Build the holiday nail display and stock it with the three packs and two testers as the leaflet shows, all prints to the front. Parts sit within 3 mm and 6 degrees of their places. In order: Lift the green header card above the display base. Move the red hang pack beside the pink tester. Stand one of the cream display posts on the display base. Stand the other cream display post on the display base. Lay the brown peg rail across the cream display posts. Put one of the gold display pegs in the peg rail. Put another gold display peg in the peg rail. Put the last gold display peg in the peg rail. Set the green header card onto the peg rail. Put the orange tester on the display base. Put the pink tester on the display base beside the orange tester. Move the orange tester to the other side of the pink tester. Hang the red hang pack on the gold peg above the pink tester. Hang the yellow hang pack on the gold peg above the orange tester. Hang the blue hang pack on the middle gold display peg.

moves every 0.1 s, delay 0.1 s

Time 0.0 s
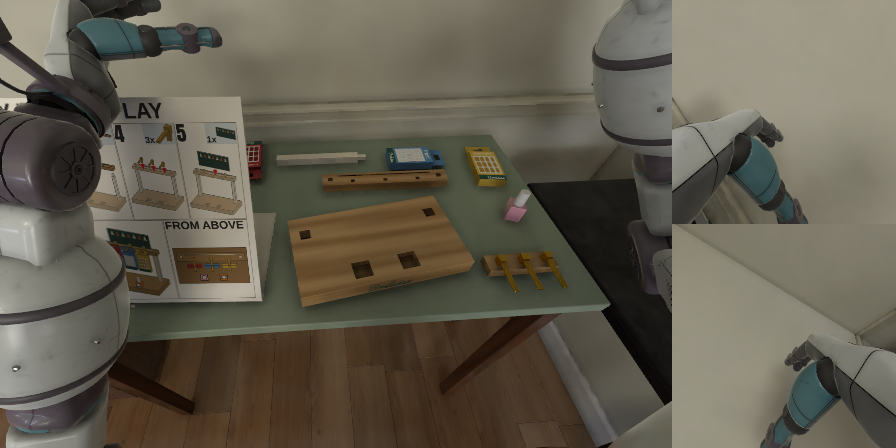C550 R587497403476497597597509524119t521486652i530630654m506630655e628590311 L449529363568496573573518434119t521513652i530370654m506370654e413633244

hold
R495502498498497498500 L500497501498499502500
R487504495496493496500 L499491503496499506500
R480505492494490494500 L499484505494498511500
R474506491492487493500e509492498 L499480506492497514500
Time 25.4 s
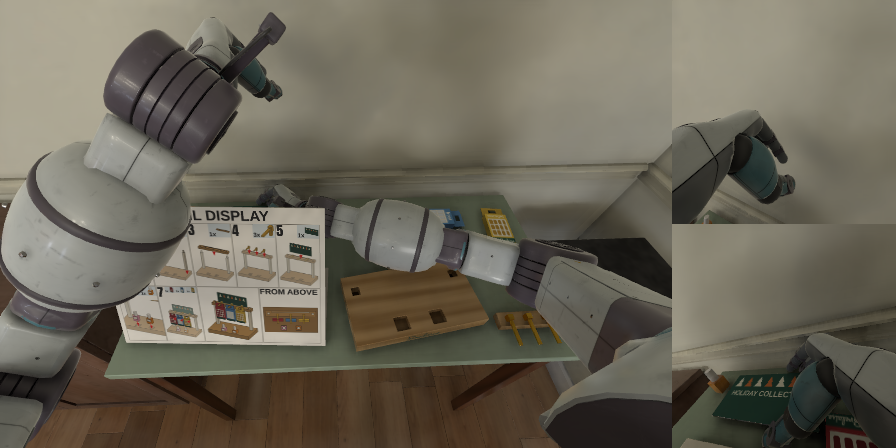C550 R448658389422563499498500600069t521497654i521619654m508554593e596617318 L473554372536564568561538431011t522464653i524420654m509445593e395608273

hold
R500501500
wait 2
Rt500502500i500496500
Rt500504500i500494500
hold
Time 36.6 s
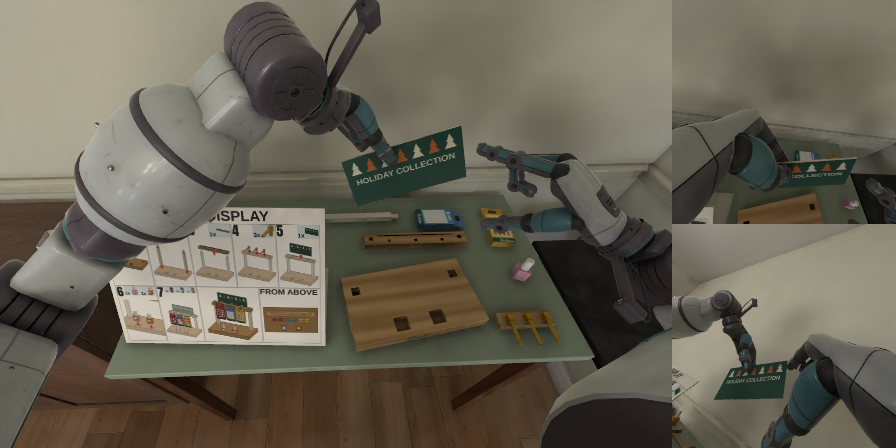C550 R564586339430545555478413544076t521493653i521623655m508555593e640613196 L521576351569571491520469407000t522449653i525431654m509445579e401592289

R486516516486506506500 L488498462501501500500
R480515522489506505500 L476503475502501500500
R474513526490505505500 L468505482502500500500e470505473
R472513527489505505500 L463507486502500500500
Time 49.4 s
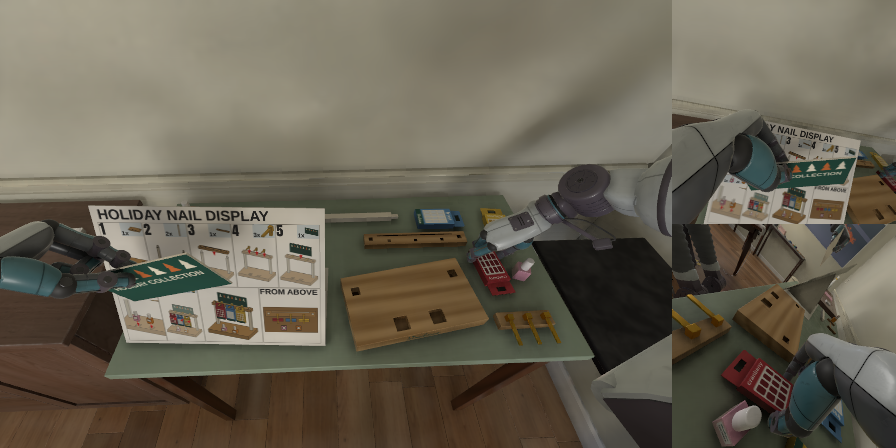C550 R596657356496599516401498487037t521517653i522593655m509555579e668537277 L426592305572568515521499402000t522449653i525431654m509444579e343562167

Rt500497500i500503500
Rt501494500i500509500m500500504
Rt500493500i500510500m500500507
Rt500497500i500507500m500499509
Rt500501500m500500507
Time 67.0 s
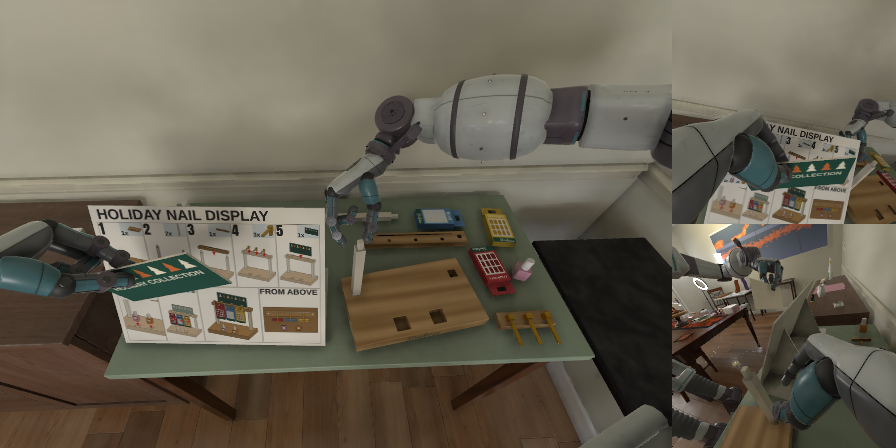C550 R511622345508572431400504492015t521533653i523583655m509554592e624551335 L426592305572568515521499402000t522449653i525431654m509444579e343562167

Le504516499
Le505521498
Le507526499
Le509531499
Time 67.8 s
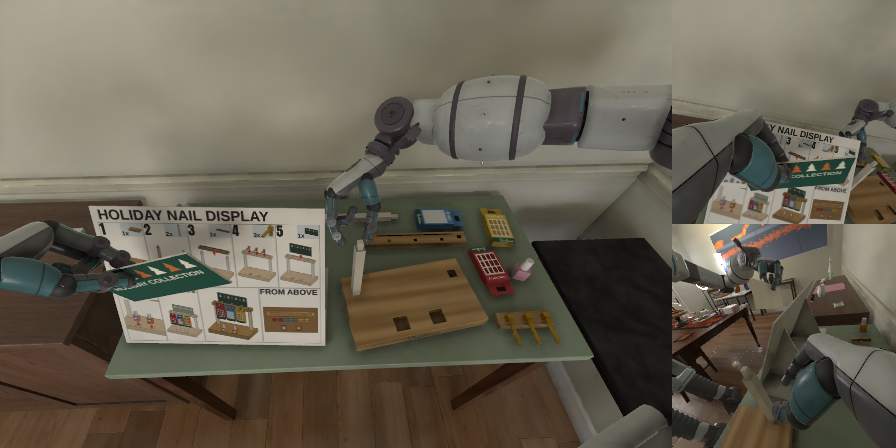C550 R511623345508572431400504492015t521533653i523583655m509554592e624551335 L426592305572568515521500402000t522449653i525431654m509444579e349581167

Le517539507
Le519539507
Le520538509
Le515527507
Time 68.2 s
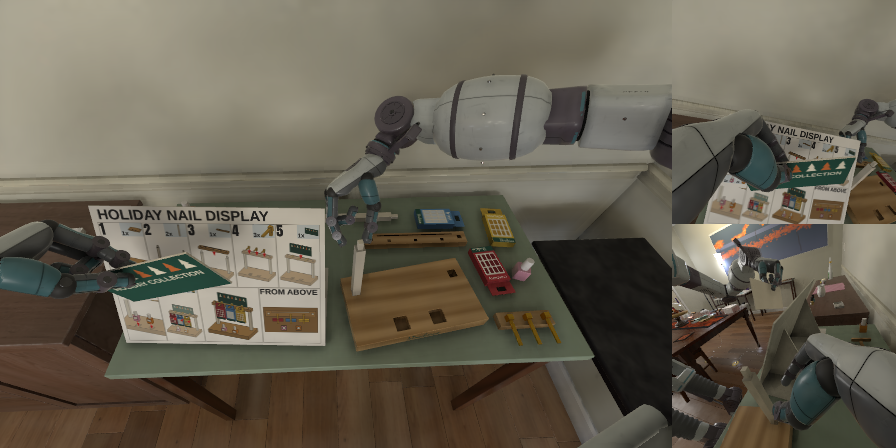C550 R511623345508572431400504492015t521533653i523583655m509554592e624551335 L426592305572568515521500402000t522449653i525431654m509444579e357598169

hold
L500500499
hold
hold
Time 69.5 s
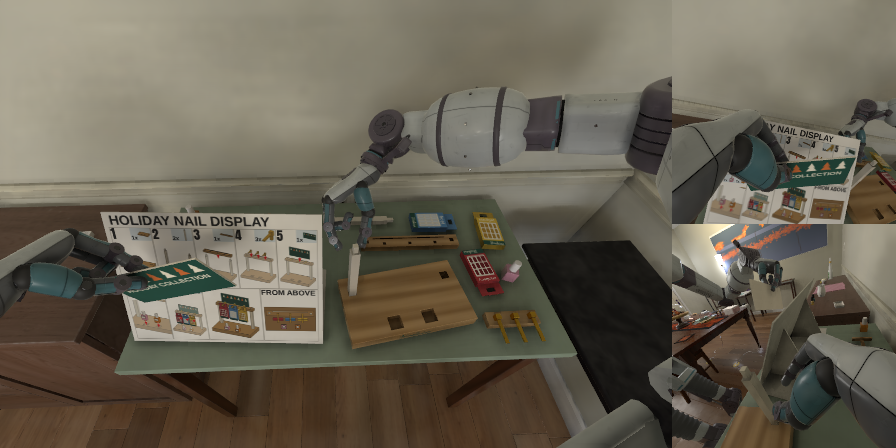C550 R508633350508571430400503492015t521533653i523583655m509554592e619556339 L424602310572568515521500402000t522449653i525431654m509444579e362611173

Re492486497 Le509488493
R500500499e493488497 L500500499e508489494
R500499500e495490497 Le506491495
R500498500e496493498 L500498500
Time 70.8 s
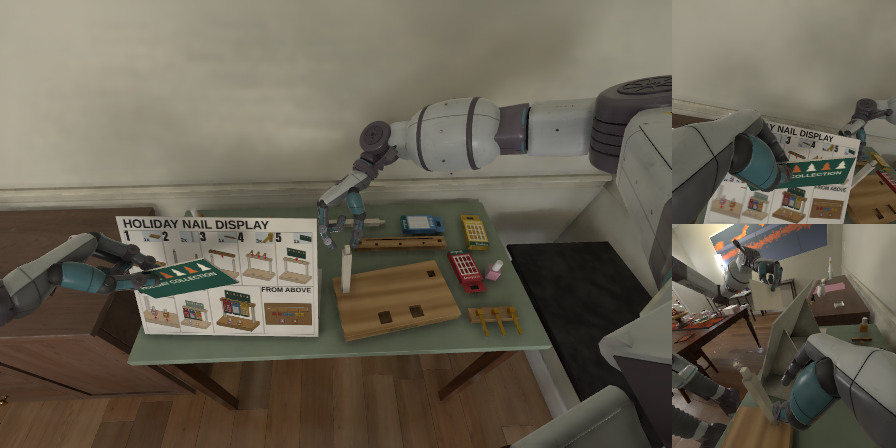C550 R505643357508571430400504492015t521533653i523583655m509554592e611559345 L421613317572568515521499402000t522449653i525431654m509444579e364614177

R493499501501499500500 L495499497500499500500 B499500494
R491499500501498500500 L494499495500498500500 B499500492
R489499500500497500500 L493500494500498500500 B499500490
R487500501 L491500494500497500500 B498500488
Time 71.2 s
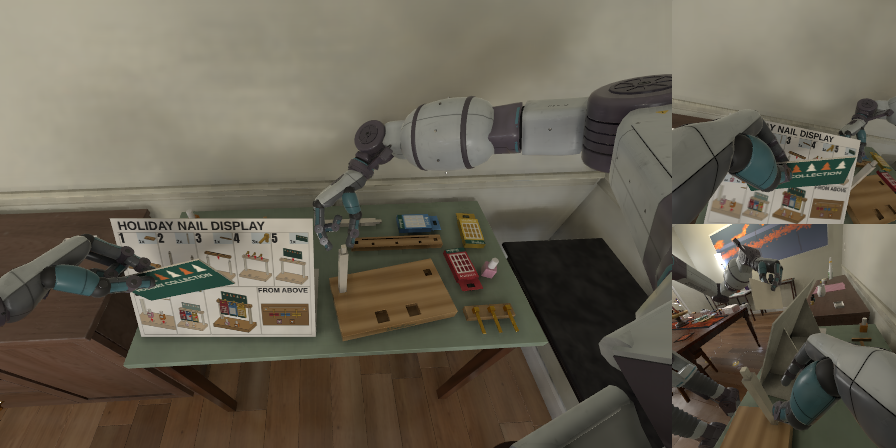C550 R503643358510572431401504490015t521533653i523583655m509554592e608560347 L419613316571568516523499403000t522449653i525431654m509444579e364613174

R485500502500498500500 L490500493500497500500 B498501487
R484499501500497500500 L489499492500497500500 B498501485
R482499501500496500500e481500509 L488500490500497500500 B498500484
R481500501500496500500e479500509 L487500490500496500500 B498500482
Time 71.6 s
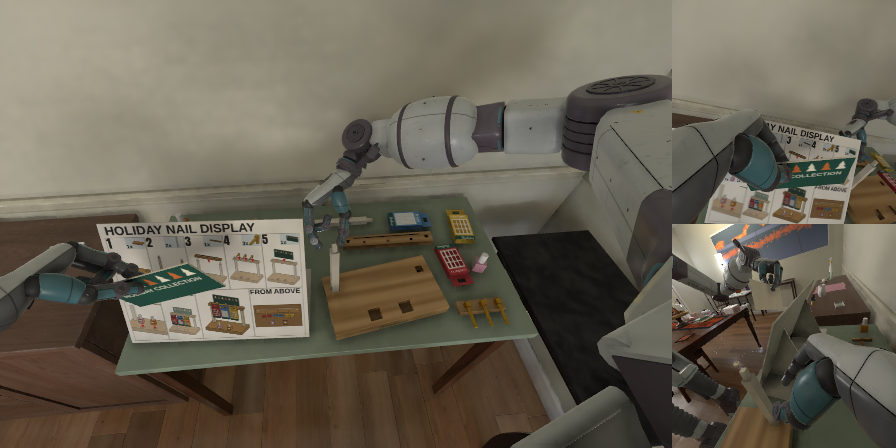C550 R497643358513571431401504486015t521533653i523583655m509554592e602561349 L414613313571568519527499404000t522449653i525431654m509444579e364611169

R480500500500496500500e478501508 L487500489500496500500 B498501481
R479499500500496500500e478502507 L486499488500496500500 B497501480
R477501499500496500500e476503508 L485500487500496500500 B497500479
R476501498500496500500 L485500486500496500500 B497500478
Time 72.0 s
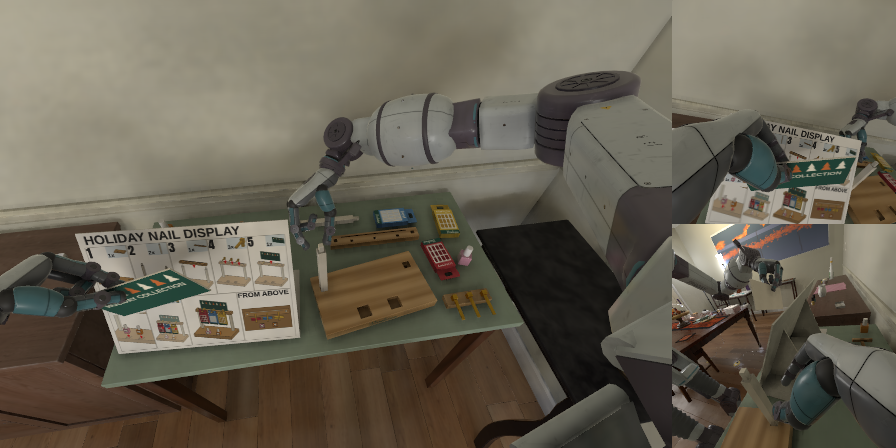C550 R488643358517571432402504480015t521533653i523583655m509554592e593561353 L409613308569568523532499405000t522449653i525431654m509444579e365609160

R475499499501495500500 L485500486500495500500 B497501477
R475499499501495500500 L485500486500495500500 B497501477
R474500498500495500500 L484500485500495500500 B497500476
R474500497500495500500e470502506 L485500484500495500500 B497500476
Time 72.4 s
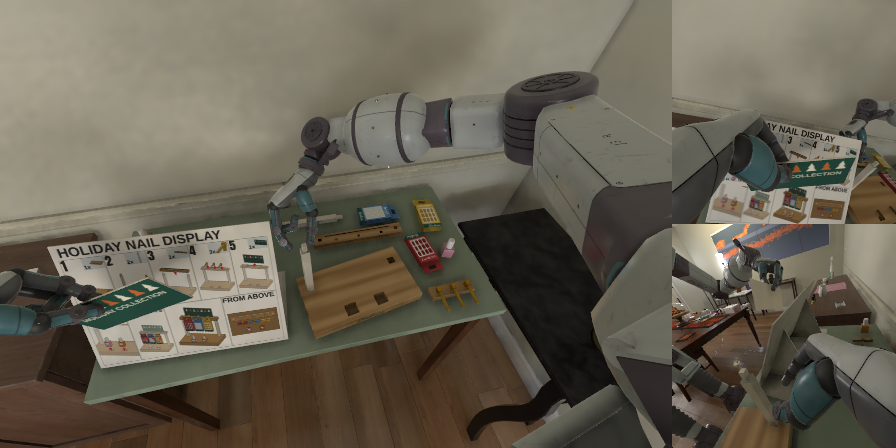C550 R478643358522571433404504473015t521533653i523583655m509554592e581563356 L402612302568568528539499408000t522449653i525431654m509444579e369607152

R474500497500495500500e469500505 L486500483500495500500 B497501476
R474499497500495500500e470501504 L486500483500495500500 B497501475
R473500495500495500500e470503503 L485500483500495500500 B497501475
R474501494500495500500e471503502 L485501483500495500500 B497500476
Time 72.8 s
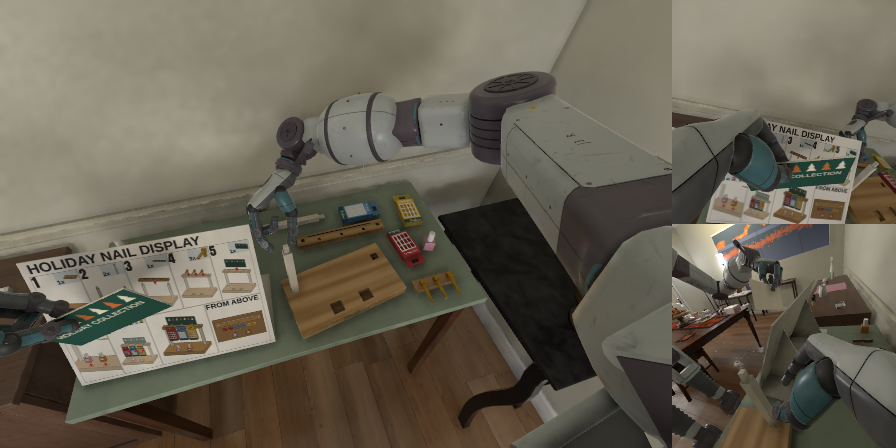C550 R467643357526571435406504466015t521533653i523583655m509554592e568564358 L396612296565568534546500411000t522449653i525431654m509444579e375608143

R474500495500495500500e471502501 L486499483500495500500 B497500476
R476500495500495500500e471502500 L488500483500496500500 B497501476
R477501494500495500500e472503500 L488500483500496500500 B496501477
R476499494501496500500e473501499 L488500483500495500500 B497500478
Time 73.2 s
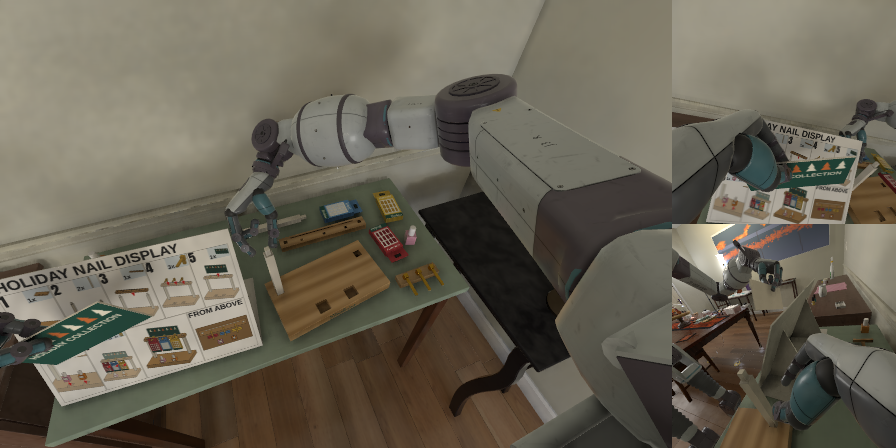C550 R456643355531571437409503459015t521533653i523583655m509554592e555566359 L389612289563568538552500415000t522449653i525431654m509444579e382609135

R477500493501496500500e474502498 L489500484500496500500 B497500478
R479499494500496500500e475501498 L491499485500496500500t501489496 B497501479
R481502494500496500500 L491501486499496500500 B497501481
R482500494500496500500 L491501486500496500500 B498500482
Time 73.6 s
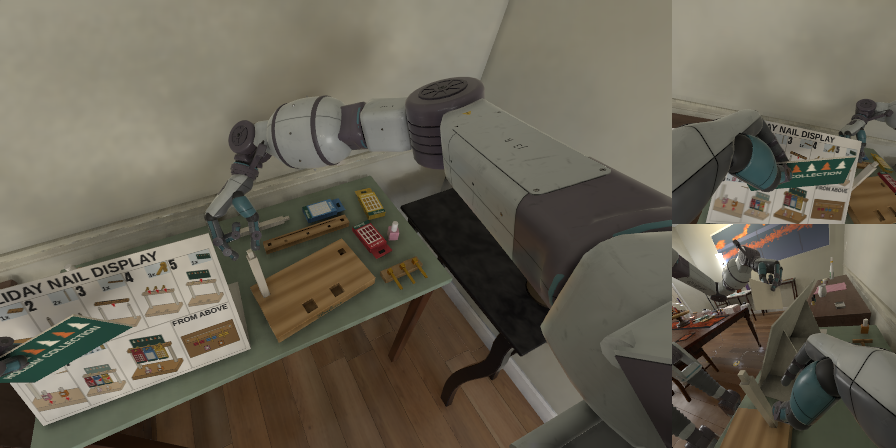C550 R447643352535571439412504453015t521533653i523583655m509554592e544566358 L384612282560568542558500418000t522449653i525431654m509444579e389610129

R482498495500496500500 L492500487500497500500 B498500483
R484501494500497500500 L493500488500497500500 B498501485
R487501495500497500500 L494500489500497500500 B498501486
R488499495 L494500490500498500500 B499500488
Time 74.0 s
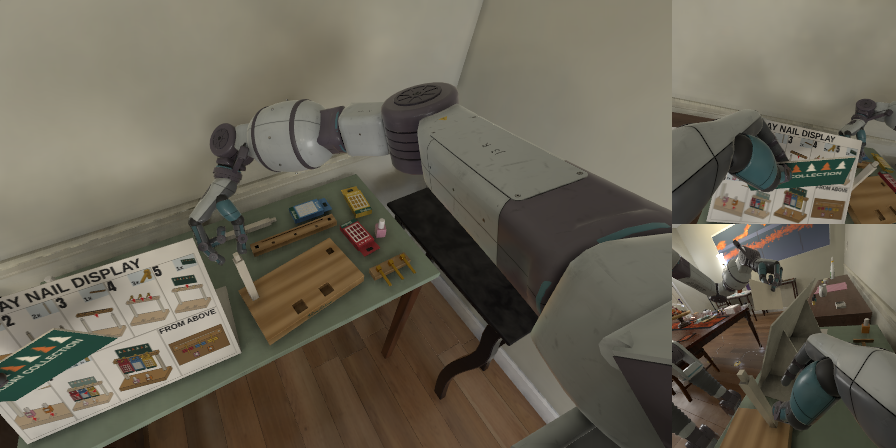C550 R439643350538571441414504449015t521533653i523583655m509554592e535568357 L381612276558568545562500421000t522449653i524431654m509444579e395611125

R489499496500498500500e486497498 L495500492500498500500 B499500489
R491500497500498500500e487497498 L497500494 B499500491
R493500498 L498500495500499500500 B499500493
R495501497500499500500 L498500496500499500500 B499500495
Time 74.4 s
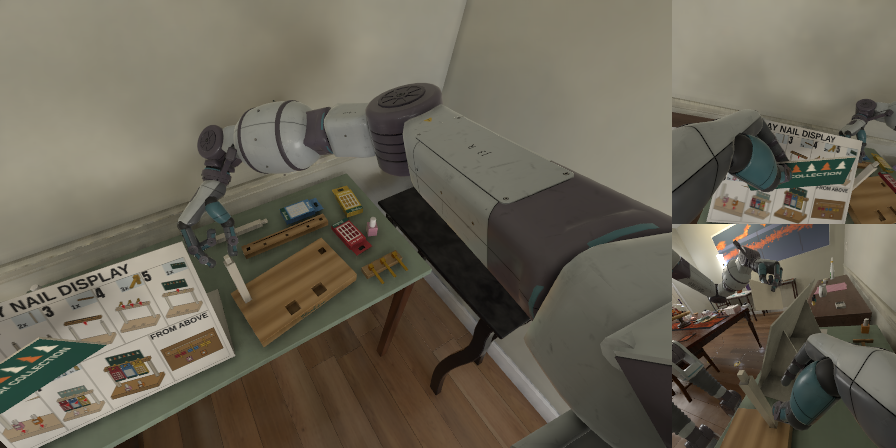C550 R435643348540571442416503446015t521533653i523583655m509554592e529568356 L379612273557568547564500423000t522449653i524431654m509444579e399611122

R497500498 L498500497500499500500 B499500497
hold
hold
hold
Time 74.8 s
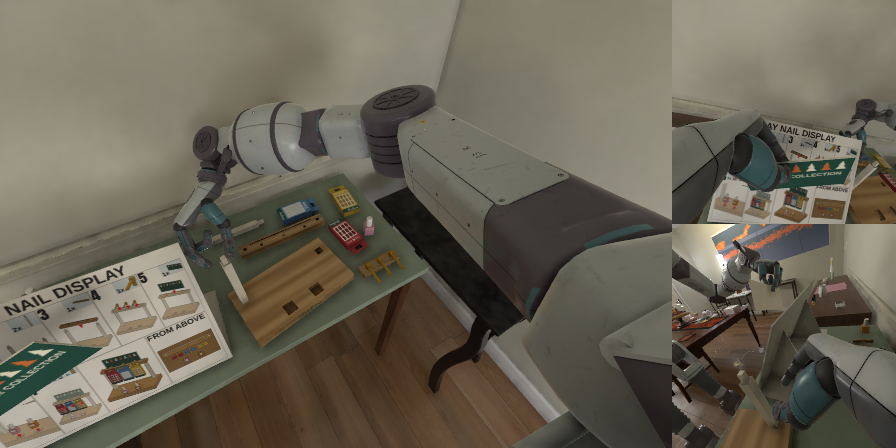C550 R433643347541571443416503445015t521533653i523583655m509554592e528568356 L378612272556568548565500424000t522449653i524431654m509444579e400611121

hold
Re503509498
Re505521496
R500500500e506527494
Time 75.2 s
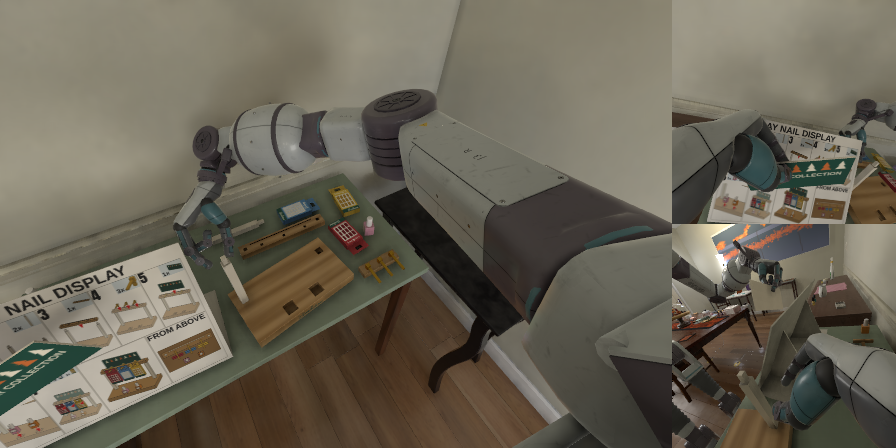C550 R433643348541571443416503445015t521533653i523583655m509554592e528569355 L378613272556568548565500424000t522449653i524431654m509444579e400611121

Re505528493
Re503528491
Re502528490
R499500500e500527489
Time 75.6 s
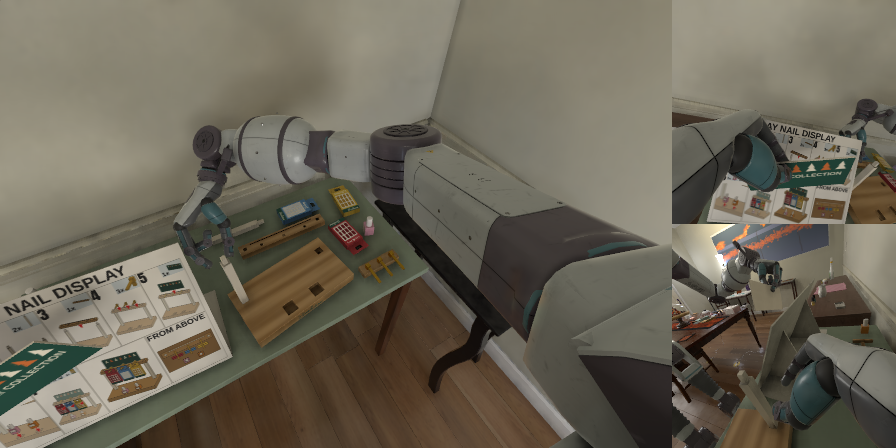C550 R433643347540571442416503445015t521533653i523583655m509554592e530581352 L378612272556568548565500424000t522449653i524431654m509444579e400611121

Re498527488
Re497527487
Re496526486
R500500500e494525484
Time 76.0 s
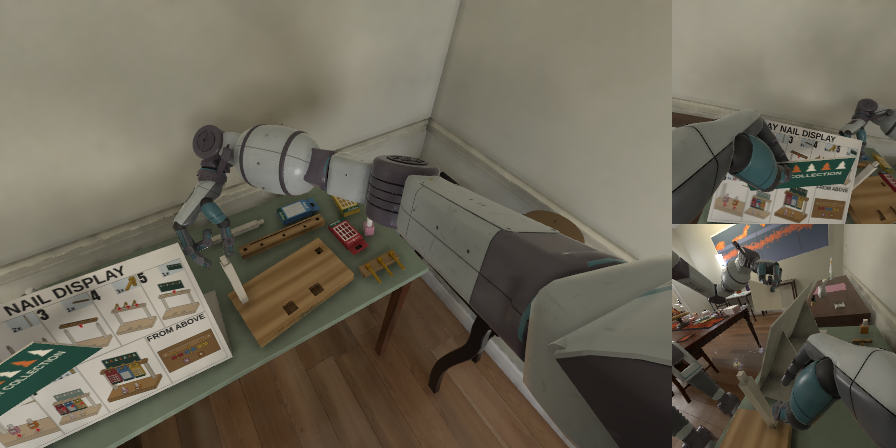C550 R433643347540571442416503445015t521533653i523583655m509554592e530593347 L378612272556568548565500424000t522449653i524431654m509444579e400611121

Re492524483
Re491523483
Re490523482
R500500500501500500500e488522482
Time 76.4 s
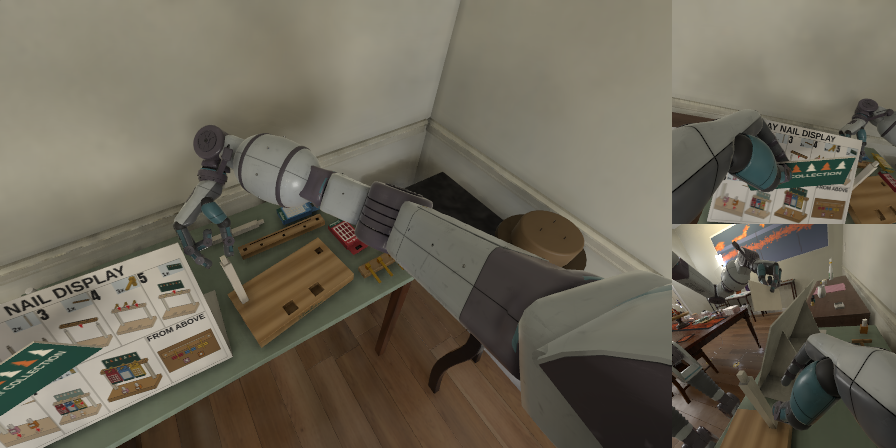C550 R433643347540571442416503445015t521533653i523583655m509554592e527603340 L378612272556568548565500424000t522449653i524431654m509444579e400611121

Re486520481
Re484518481
Re483516481
hold
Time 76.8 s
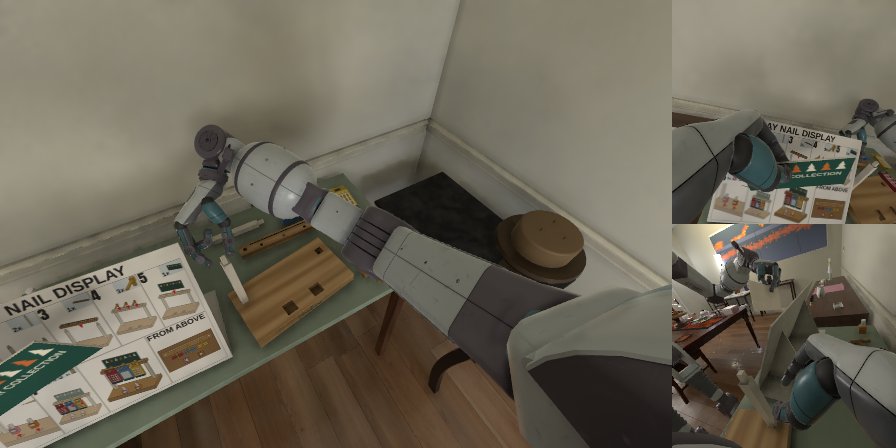C550 R433643348540571442416503446015t521533653i523583655m509554592e522612332 L378613272556568548565500424000t522449653i524431654m509444579e400611121

hold
hold
hold
hold
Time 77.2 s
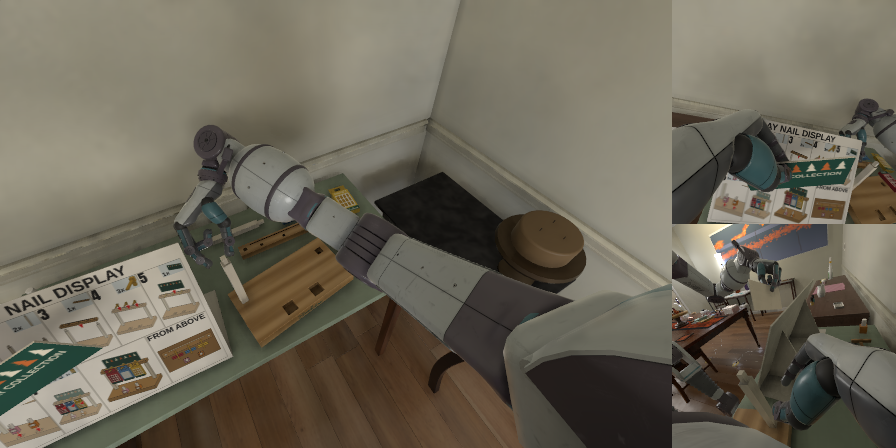C550 R433643348540571443416503445015t521533653i523583655m509554592e519615330 L378613272556568548565500424000t522449653i524431654m509444579e400611121

R499501505500505500500t500498500i500502500
R499503511500510500500e514499507
R501504516500514500500e523497511
R501504519500517500500e528497511
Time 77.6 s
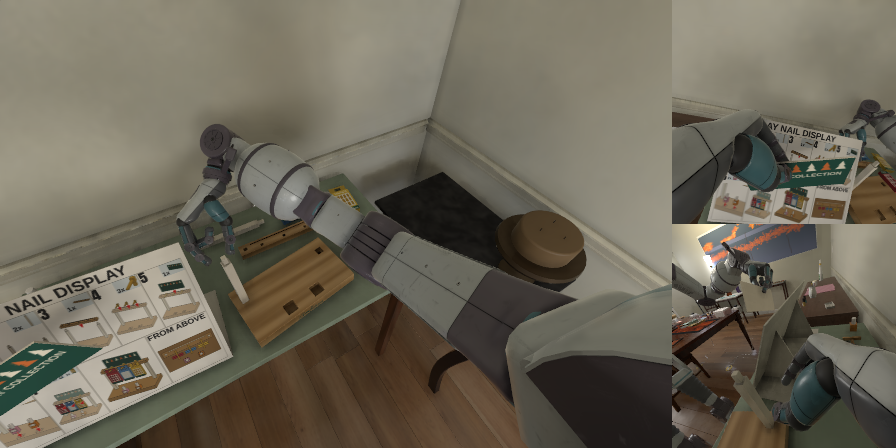C550 R433644350535571439412504453018t521531653i523585655m509554593e522614331 L378613272556568548565500424000t522449653i524431654m509444579e401611122

R500504519500519501500e530499509
R500505518500519501500e531501506
R500505517500519501500e528505502
R500505517500519501500
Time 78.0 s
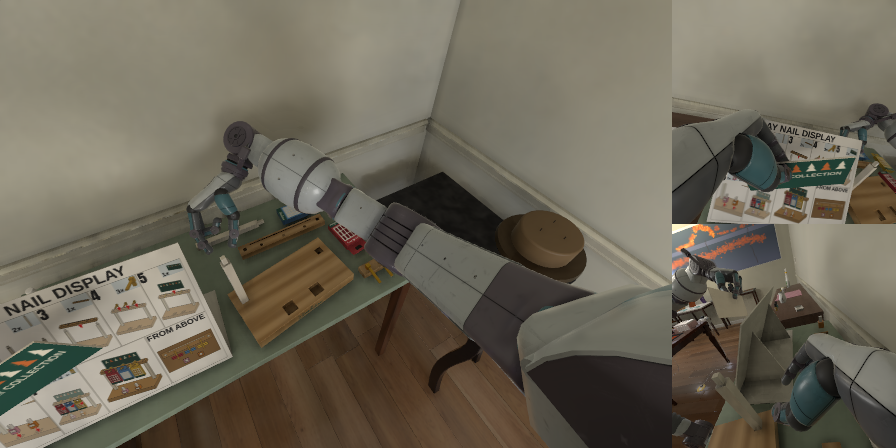C550 R432645358518571432402504478018t521531653i523585655m509554593e533613335 L378612272556568548565500424000t522449653i524431654m509444579e400611121

R500506518500519501500
R500505518500519501500e518515490
R501505518500519501500e518516488
R500505517500519501500
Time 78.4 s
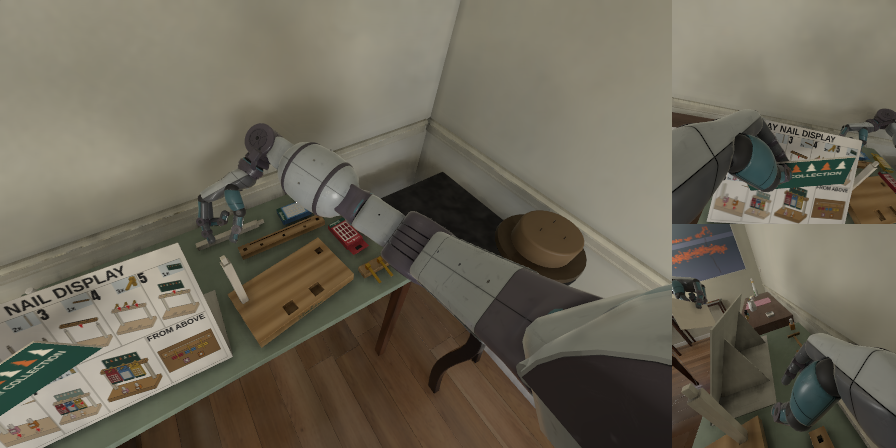C550 R431648366499571430400503505018t521531653i523585655m509554593e541617333 L378612272556568548565500424000t522449653i524431654m509444579e400611121

R500505517500519501500
R500506516500519500500
R500505517501519500500
R499505516501519501500
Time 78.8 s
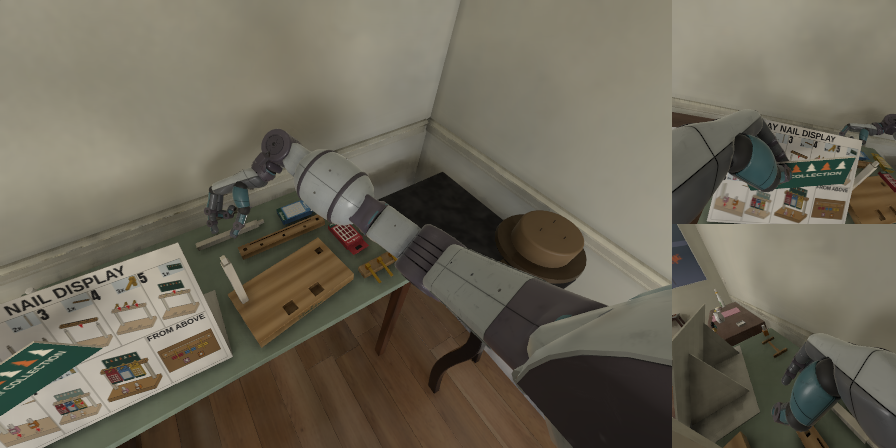C550 R430650373480571432405504532018t521531653i523585655m509554593e548623329 L378612272556568548565500424000t522449653i524431654m509444579e400611121

R500505517501519501500
R500506516500519500500
R499505516500519500500
R499506516500519501500
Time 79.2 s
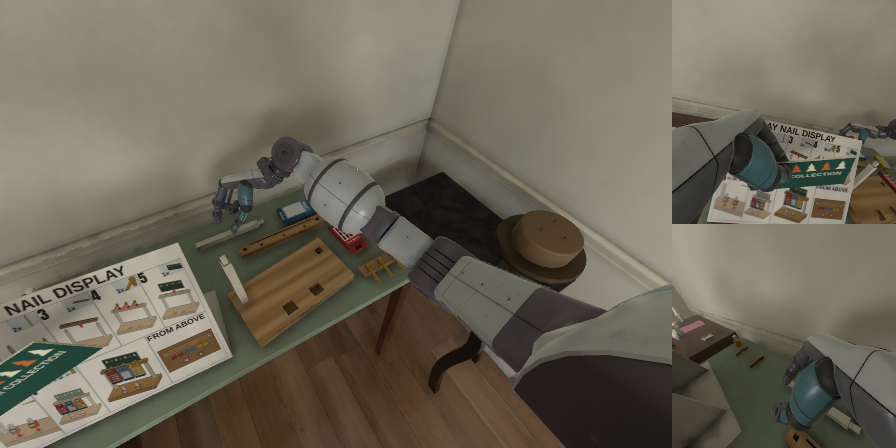C550 R429652381462571440418504557018t521531653i523585655m509554593e555627325 L378612272556568548565500424000t522449653i524431654m509444579e400611121

R499505516501519501500
R499505515501519500500
R498505516501519500500
R498507516500519500500
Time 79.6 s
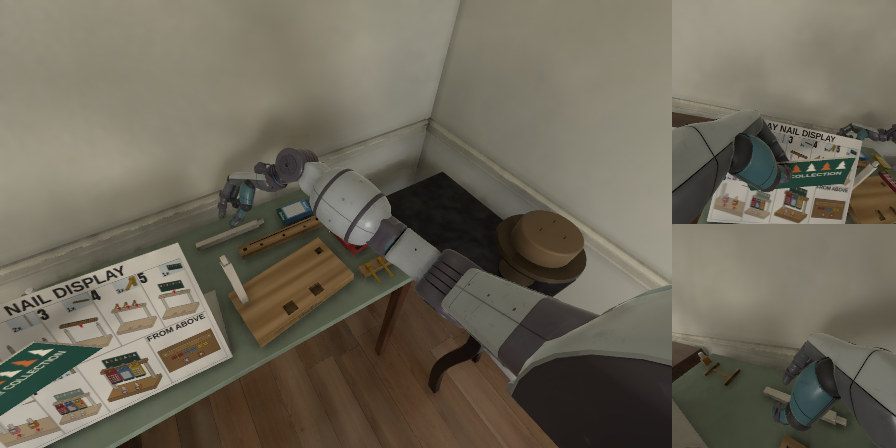C550 R428654388448571453436503577018t521531653i523585655m509554593e558631320 L378612272556568548565500424000t522449653i524431654m509444579e400611121

R497511514500518500500
R497516511501516500500
R495520506501510500500e497509488
R495522500501505500500e497506492
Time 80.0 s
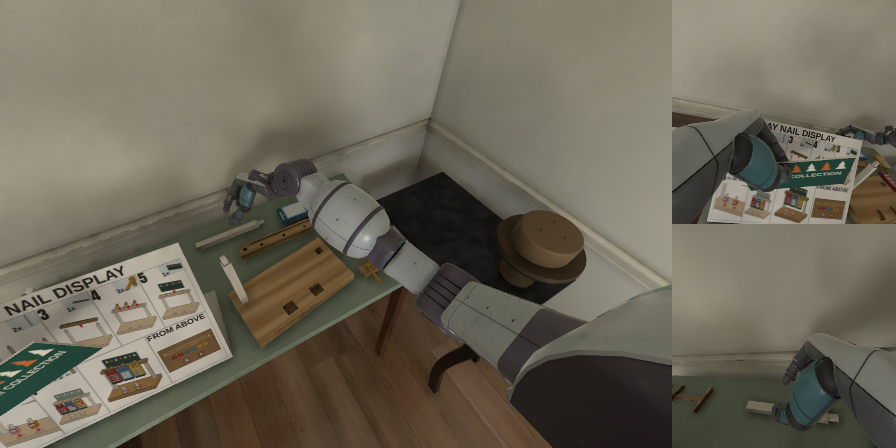C550 R427659395438571466456504590018t521531653i523585655m509554593e558635315 L378613272556568548565500424000t522449653i524431654m509444579e400611121

R497515499
R499506499
hold
hold
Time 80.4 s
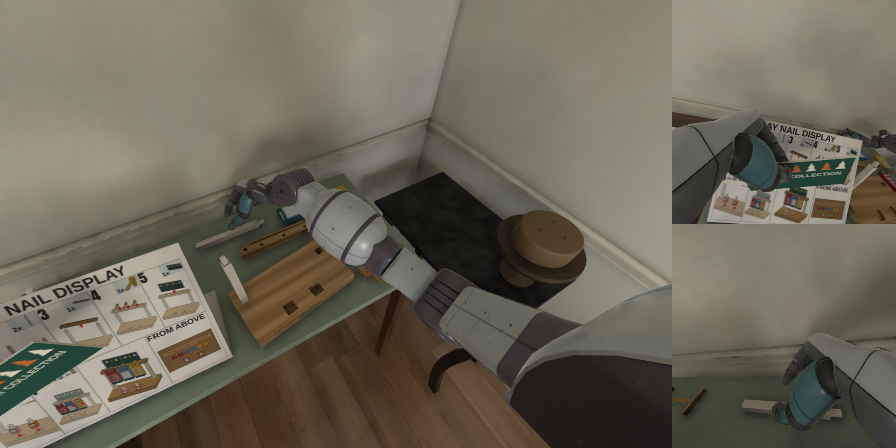C550 R425664394437571468458503591018t521531653i523585655m509554593e557637313 L378612272556568548565500424000t522449653i524431654m509444579e400611121

hold
hold
R497512499
R494524498
R492530496
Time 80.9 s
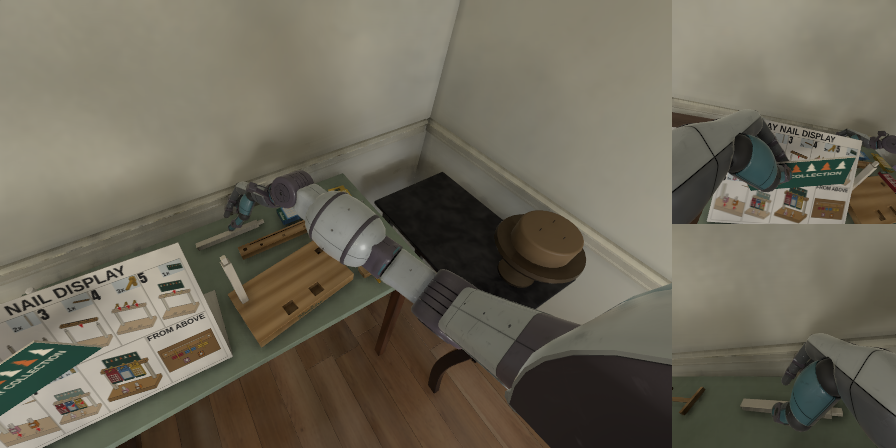C550 R425668394437571468458503591018t521531653i523585655m509554593e556637313 L378613272556568548565500424000t522449653i524431654m509444579e400611122

R492526497
R494522497
R496516498
R498508498
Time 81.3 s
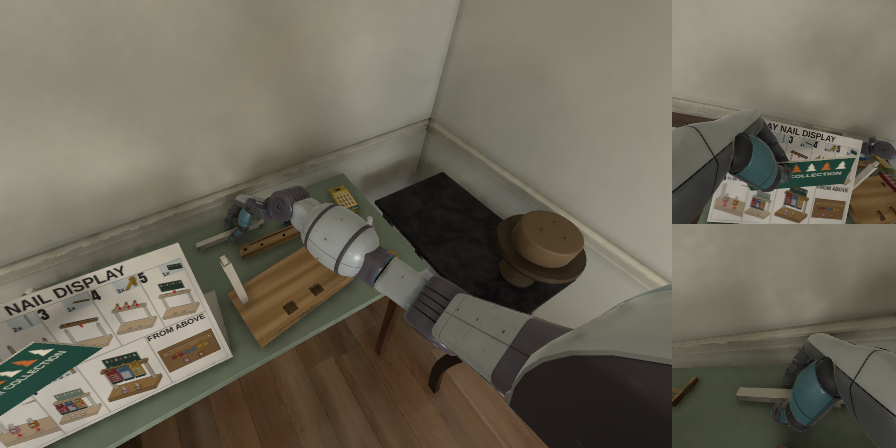C550 R422678393437571468458503591018t521531653i523585655m509554593e553639310 L378613272556568548565500424000t522449653i524431654m509444579e400611121

R499502499
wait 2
Rt500501500i500499500
Rt500505500i500495500
hold
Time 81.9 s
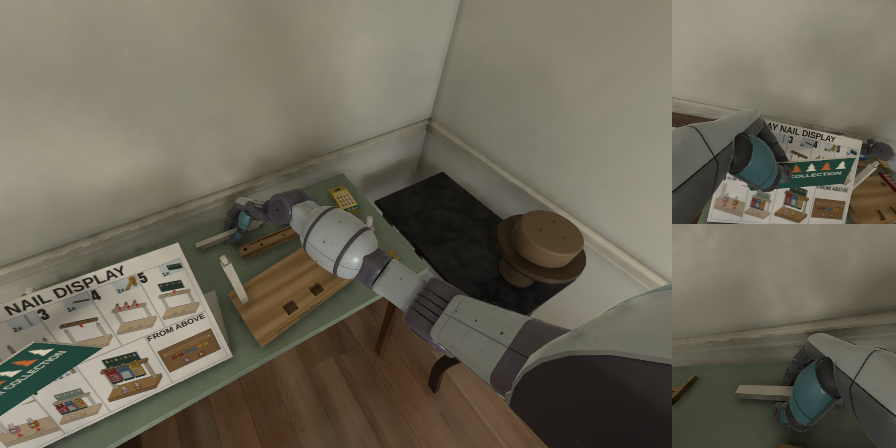C550 R421679393437571469458503591018t521531653i523585655m509554593e552640310 L378613272556568548565500424000t522449653i524431654m509444579e400611121

Ri500495500
Rt500503500i501495500
Rt500503500i501495500
Rt500503500i501495500
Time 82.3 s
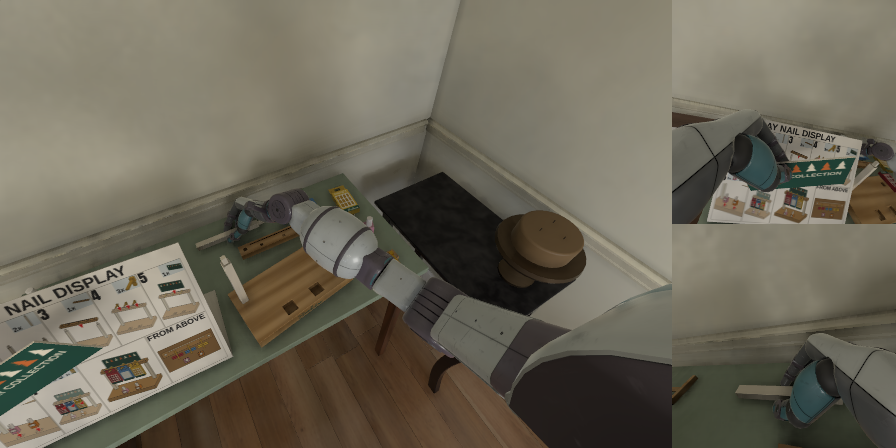C550 R421679393437571469458503591010t521536653i523579655m509554593e552640310 L378613272556568548565500424000t522449653i524431654m509444579e400611121

Rt500504500i500495500
Rt500504500i500495500
Rt499500500i500499500
Rt500504499i501495498m500500499
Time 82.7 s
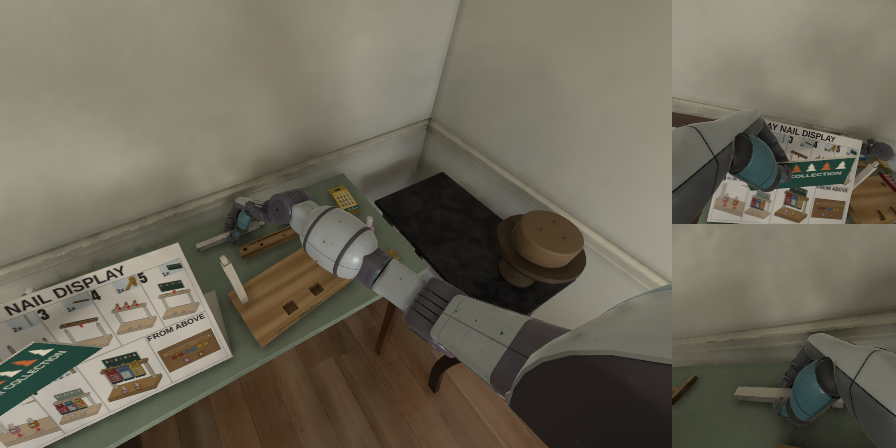C550 R421679393437571469458503591005t521539653i524574655m509554593e552640310 L378613272556568548565500424000t522449653i524431654m509444579e400611121

Rt501509497i502491496m500500496
R500498500t501511497i502489496
R500486500m500500496
R502473500501499499500t501511497m500500496
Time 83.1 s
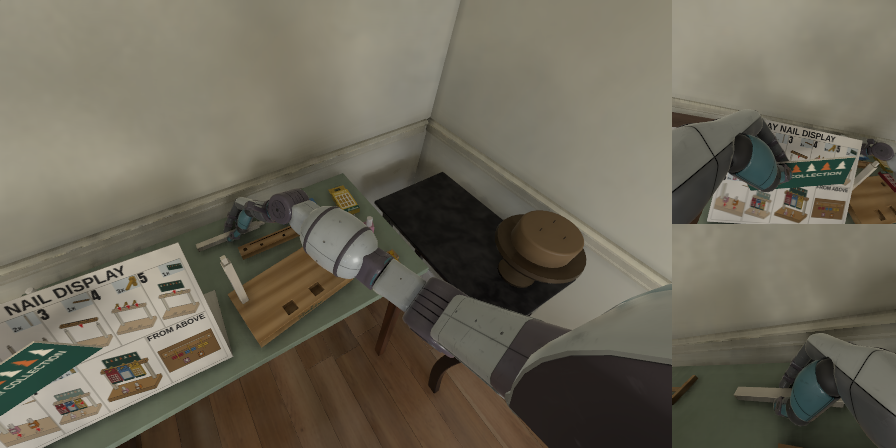C550 R422679392437571469458503591003t521540653i524573654m509554589e552640310 L378613272556568548565500424000t522449653i524431654m509444579e400611121

R513464496504499495500m500500496
R526464492506499491500m500500496
R536468489509499487500
R541472487510498485500i501489497m500500496
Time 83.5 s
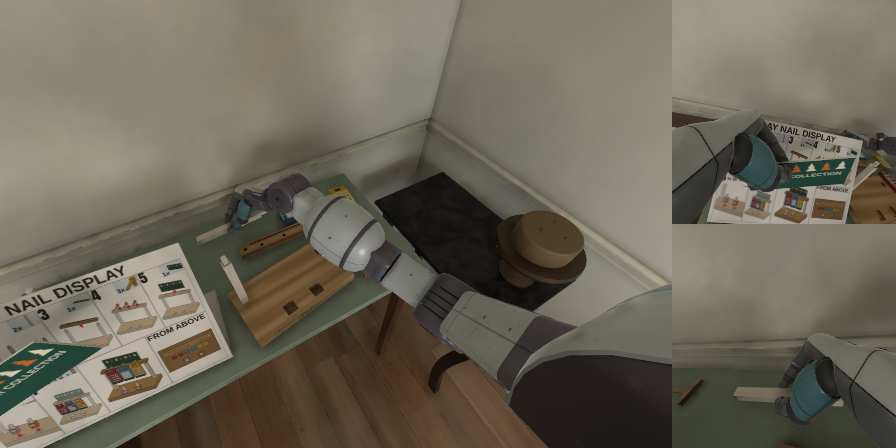C550 R427666391443577472457501590003t521540653i524573654m509554585e559638311 L378613272556568548565500424000t522449653i524431654m509444579e400611121

R542475486511498484500
R540477486511497483500m500500497
R538480486510497483500m500501498
R537482485510498483500
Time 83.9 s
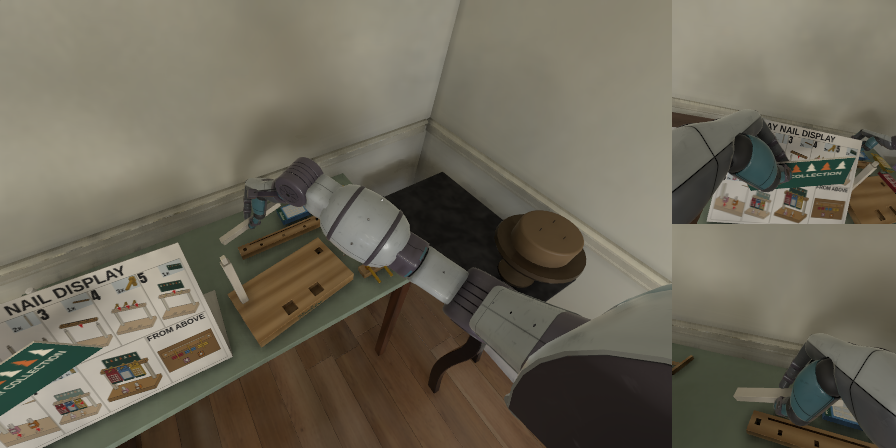C550 R445655386462591485455496589003t521540653i524573655m509554581e573635313 L378613272556568548565500424000t522449653i524431654m509444579e400611121

R535484485511498483500
R531487485511498483500e521486510
R528490487510498483500
R525492489510498483500
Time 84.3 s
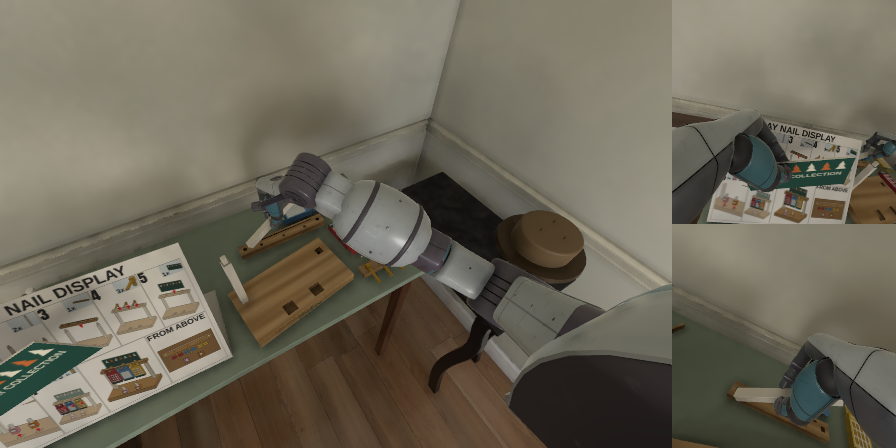C550 R460649380485599500452493587004t521540653i524573655m509555579e584630316 L378612272556568548565500424000t522449653i524431654m509444579e400611121

R523493490511498483500
R521494489511498483500
R521495490510498483500
R519496491510499483500
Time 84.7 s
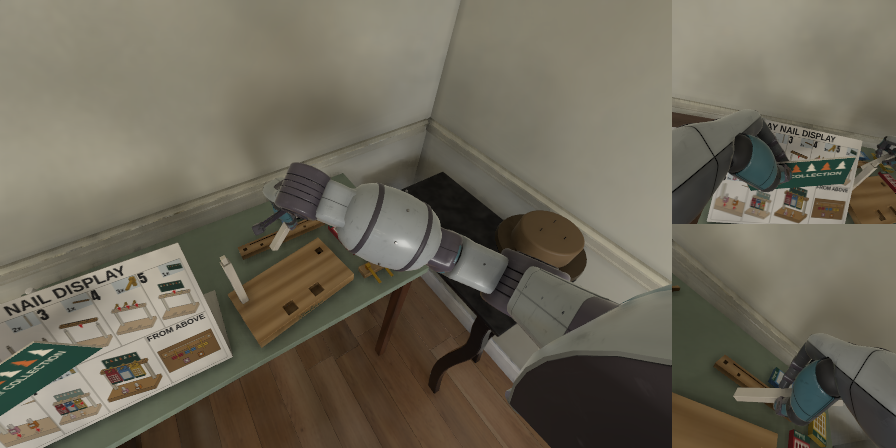C550 R472646376508598516447490584004t521540653i524573655m509555579e589626318 L378612272556568548565500424000t522449653i524431654m509444579e400611121

R518497492511499483500
R518497493511498482500
R517497494511498482500
R515498494511499483500e499491509
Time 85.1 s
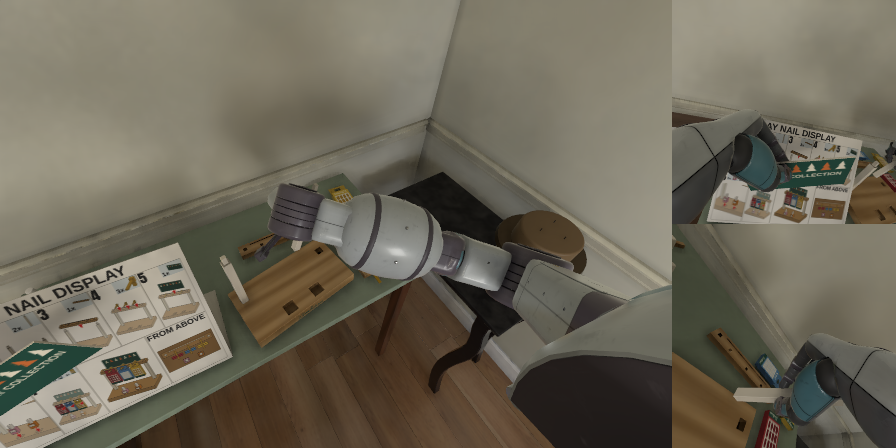C550 R481643373531590532443490581004t521540653i524573655m509555579e590623321 L378612272556568548565500424000t522449653i524431654m509444579e400611121

R513500495510499484500
R511502497510499485500
R507512498507499489500
R504518499503500494500
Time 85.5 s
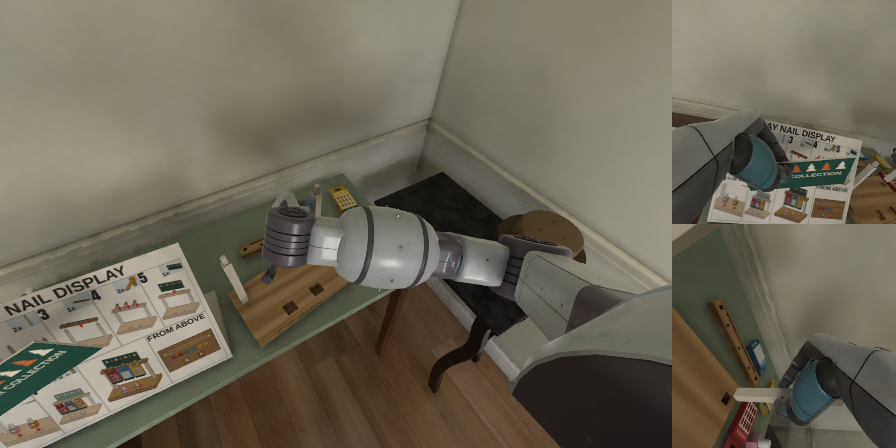C550 R487643372549574546439491579004t521540653i524573655m509555579e590620324 L378613272556568548565500424000t522449653i524431654m509444579e400611121

R501514499
hold
R500501500
hold
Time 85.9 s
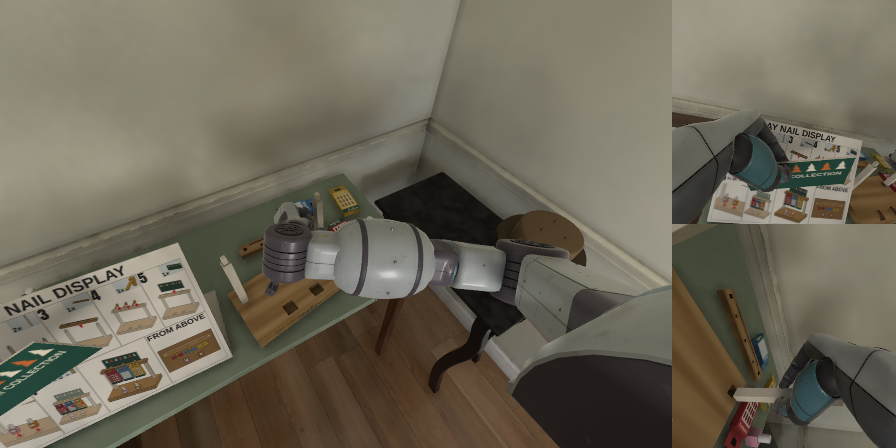C550 R489648372552570548439492578004t521540653i524573655m509555579e590621323 L378612272556568548565500424000t522449653i524431654m509444579e400611121

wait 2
R497505500501499500500t503511497i502490497m500501499
R495509499
R496508499
hold
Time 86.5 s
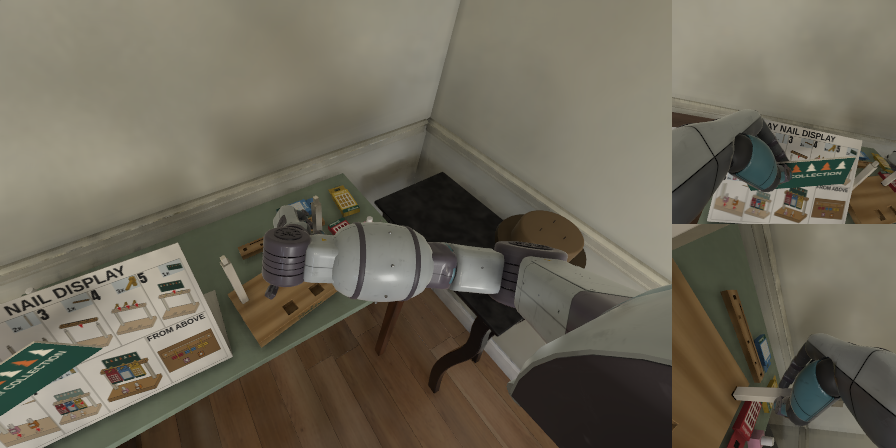C550 R487650371552570549438492578004t522540653i525573655m509556579e589622322 L378613272556568548565500424000t522449653i524431654m509444579e400611121

hold
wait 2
R500500501500498499500
R500500502500497498500
hold
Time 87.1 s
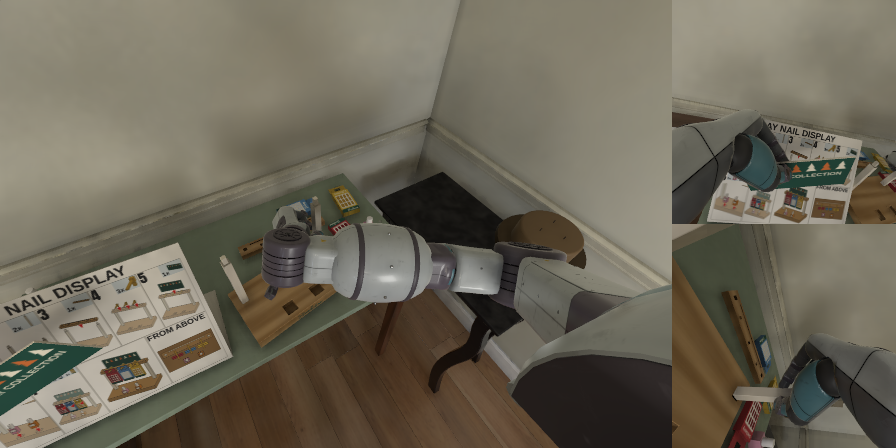C550 R487650372552570550437492577004t522540653i525573655m509556579e589622322 L378613272556568548565500424000t522449653i524431654m509444579e400611121

hold
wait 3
R500499499
R500499498
R500499498
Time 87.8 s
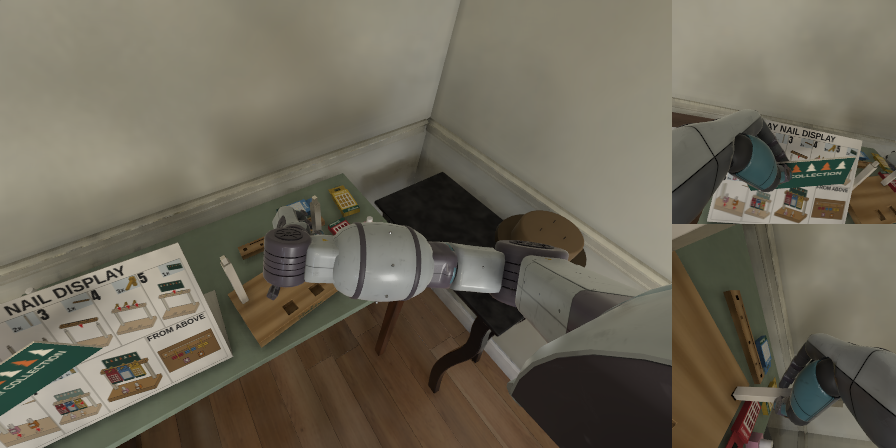C550 R487650372552569550436493576004t522540653i525573655m509556579e590622322 L378613272556568548565500424000t522449653i524431654m509444579e400611121

hold
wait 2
Lt502490497
hold
hold
